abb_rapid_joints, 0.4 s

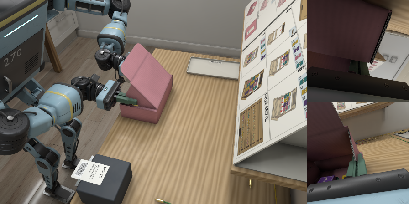R joints 96 22 -103 108 -22 -88 103, 592 -47 89, 100 3 -5, 3 -100 0, 2. L joints 97 37 -105 116 -25 -87 107, 588 147 92, 100 3 -4, -4 100 -2, 2. Torso joints 414. Base. Camera 879 -624 682, -26 68 -69, 95 32 -3
T_ROB_R: MoveAbsJ [96.3,22.2,-103.5,107.8,-21.8,-88.1,103.3], vmax, fine, tool0;
T_ROB_R: g_MoveTo 2.4;
T_ROB_L: MoveAbsJ [97.2,36.8,-105.2,116.1,-24.5,-86.5,106.8], vmax, fine, tool0;
T_ROB_L: g_MoveTo 2.3;
Set_torso [413.8];
Set_base [0.0,0.0,0.0];

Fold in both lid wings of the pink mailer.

T_ROB_R: MoveAbsJ [96.1,22.4,-104.1,107.6,-23.0,-87.7,103.7], vmax, fine, tool0;
T_ROB_R: g_MoveTo 0.5;
T_ROB_L: MoveAbsJ [97.0,36.9,-105.6,115.8,-25.8,-86.3,107.1], vmax, fine, tool0;
T_ROB_L: g_MoveTo 0.5;
Set_base [-0.1,-0.1,0.0];
